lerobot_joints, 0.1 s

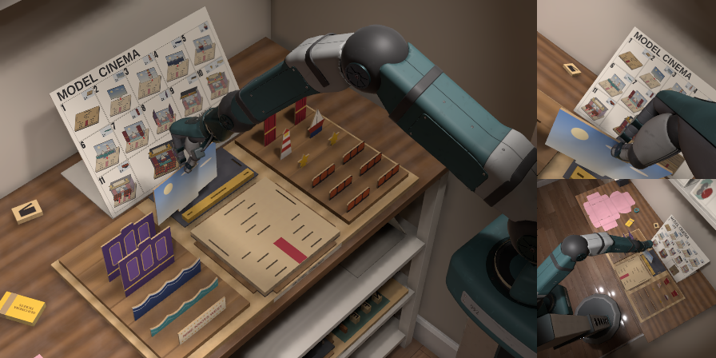R joints 79 58 81 0 11, 212 -681 172, 13 -5 -99, 3 -100 6, 0, tips 16 37 124, 17 50 125, 7 45 62. Torso joints 782. Base. Camera 869 313 1380, -45 -51 -73, -75 66 0
{"j1.pos": 79.2, "j2.pos": 57.9, "j3.pos": 81.2, "j4.pos": 0.1, "j5.pos": 11.4, "grip.pos": 0, "thumb_x.pos": 15.5, "thumb_y.pos": 37.0, "thumb_z.pos": 124.3, "index_x.pos": 17.4, "index_y.pos": 50.0, "index_z.pos": 125.1, "middle_x.pos": 6.6, "middle_y.pos": 44.7, "middle_z.pos": 62.3, "t1.pos": 782.1, "forward.pos": 0.0, "left.pos": 0.0, "turn_left.pos": 0.0}

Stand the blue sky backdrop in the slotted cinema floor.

{"j1.pos": 81.3, "j2.pos": 55.2, "j3.pos": 87.7, "j4.pos": -3.3, "j5.pos": 11.6, "grip.pos": 0, "thumb_x.pos": 17.9, "thumb_y.pos": 46.9, "thumb_z.pos": 121.3, "index_x.pos": 17.6, "index_y.pos": 47.3, "index_z.pos": 123.0, "middle_x.pos": 6.6, "middle_y.pos": 44.8, "middle_z.pos": 62.2, "t1.pos": 782.1, "forward.pos": -0.1, "left.pos": 0.0, "turn_left.pos": 0.0}
